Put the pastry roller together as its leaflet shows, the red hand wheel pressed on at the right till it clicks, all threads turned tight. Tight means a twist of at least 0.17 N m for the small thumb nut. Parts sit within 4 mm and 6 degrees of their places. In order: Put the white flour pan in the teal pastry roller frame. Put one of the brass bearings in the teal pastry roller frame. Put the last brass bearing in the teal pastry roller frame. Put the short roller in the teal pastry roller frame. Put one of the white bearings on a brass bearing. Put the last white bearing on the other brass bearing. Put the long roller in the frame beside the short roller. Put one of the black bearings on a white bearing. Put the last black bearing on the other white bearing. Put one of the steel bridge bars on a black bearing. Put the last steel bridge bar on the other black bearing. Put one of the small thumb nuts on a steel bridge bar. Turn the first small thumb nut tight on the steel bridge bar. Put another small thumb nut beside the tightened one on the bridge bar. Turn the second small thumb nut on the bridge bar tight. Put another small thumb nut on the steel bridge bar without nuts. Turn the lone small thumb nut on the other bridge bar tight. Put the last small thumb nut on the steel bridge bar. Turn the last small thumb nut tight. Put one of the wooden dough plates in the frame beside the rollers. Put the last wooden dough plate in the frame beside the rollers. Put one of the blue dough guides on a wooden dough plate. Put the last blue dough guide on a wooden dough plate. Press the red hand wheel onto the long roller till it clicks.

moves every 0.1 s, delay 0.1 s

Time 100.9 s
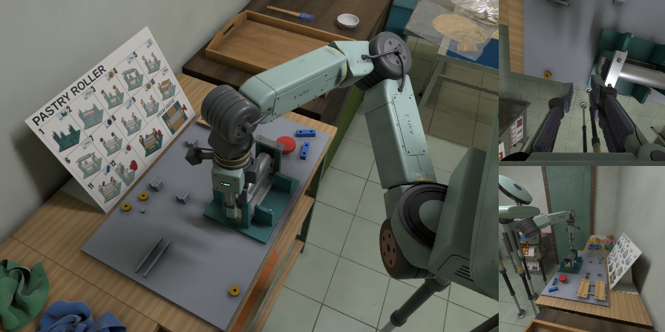C551 R494664355500600500521500598026e564617410

R500541458499481500500e458528499
R500543462500483500508e463520495
R500544468500486500500
R500544473499488500500
R500537482499492500500
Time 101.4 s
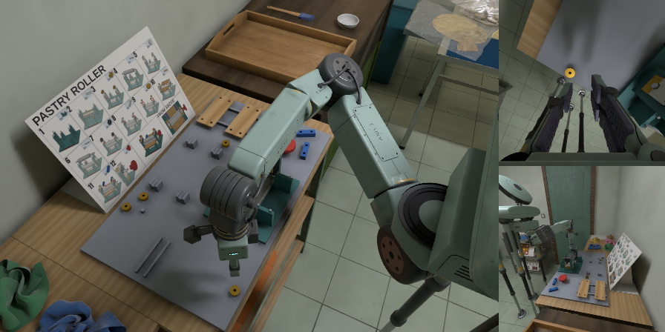C551 R494686334500600501488499599031e543629409

R501528491499496500500
R500514498
hold
R500500500500500501500
hold
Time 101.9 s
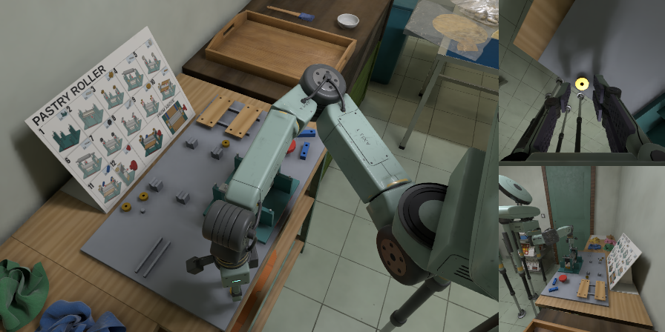C551 R494698329501600500481500598034e537634408

hold
R499506500500499500500
R499513500
R500515500500499500500
R500512500
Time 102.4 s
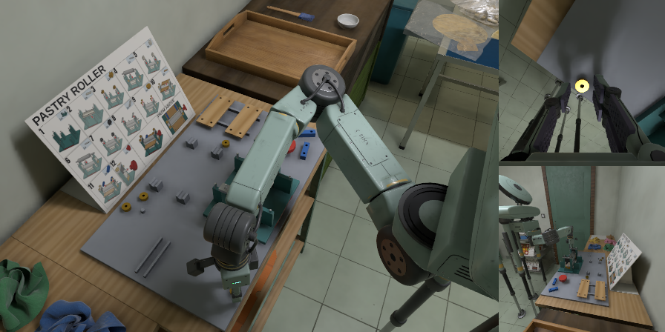C551 R494700329500600500480500598034e537635408

R500507500
hold
hold
R500499500500500500482
hold
R500500500
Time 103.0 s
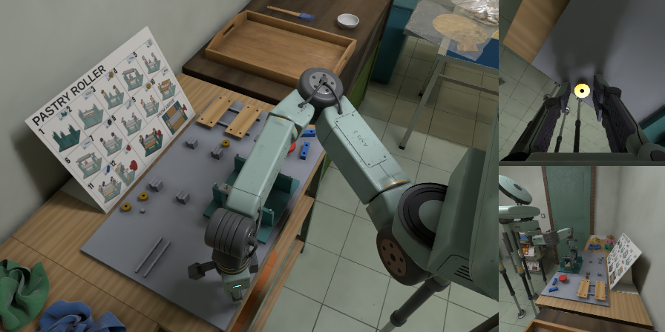C551 R494703329500600500479500598034e537636408

hold
hold
hold
hold
R500500500500500500494
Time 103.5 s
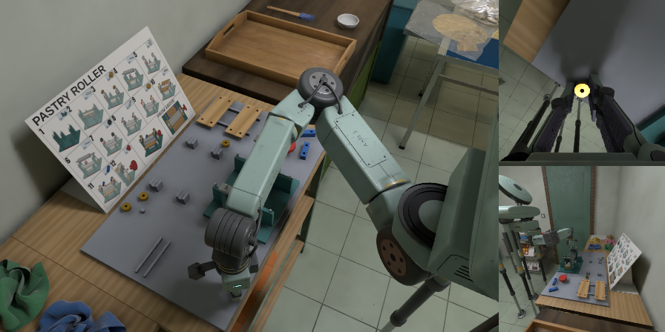C551 R494703329500600500479500598021e537636408

hold
hold
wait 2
R500490502500497500500
R500480504500493500500
R501473510500483500500
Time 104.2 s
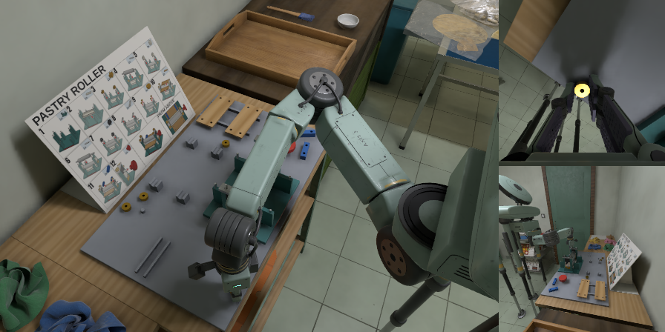C551 R494702329500600500478500597021e537636408

R502472516500473500500
R503473520500467500500
R503474521500465500500e515510509
R503474521501464499500e512510508
R503475522501464499500e515501506
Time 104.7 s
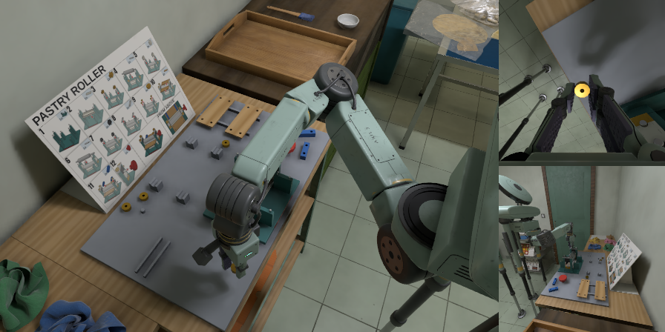C551 R495688337499600499436500577021e545636412

R502477521501465500500e520489504
R502477521500465500500e523481502
R503477521500465500500e520487502
R503478521500464500500e520489502
R503479521501464500500e520486500
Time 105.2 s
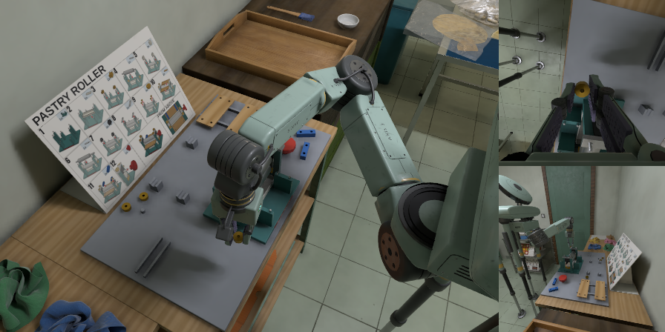C551 R496675348500600500403500523021e555633414

R503480521501465500500e519488500
R503480521501464500500e517491500
R503483521500464499500e514496501
R502484521500464500500e513496500
R502487521500465500500e514495500
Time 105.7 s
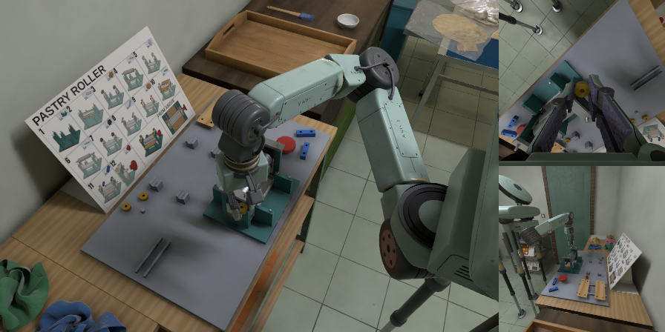C551 R498665359500600500409500460021e565628415

R503491520501466500500e516492499
R503496517501471500500e512499501
R502504512501478500500e510499500
R500510507500487500500e510496499
R500509503e507494498
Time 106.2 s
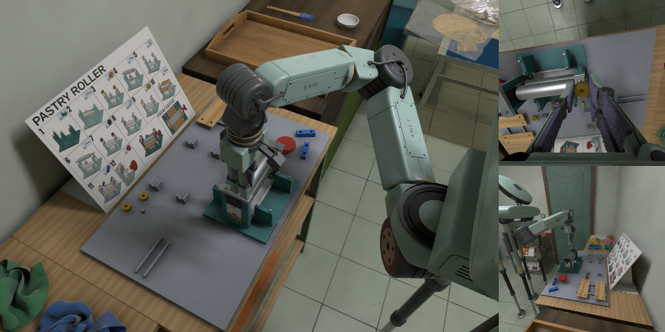C551 R499661368500600500443500418021e572627415

hold
hold
hold
R500500500
R500502500
R500504501
